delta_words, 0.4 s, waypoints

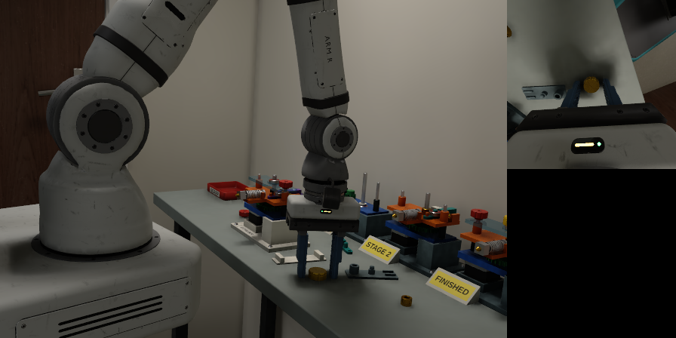R 123 335 844, -1 100 0, -100 -1 -7, 42. Base. Camera 349, 1 20 98, 100 -5 0

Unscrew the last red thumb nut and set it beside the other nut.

R left 10 up 59 away 32 cw 7
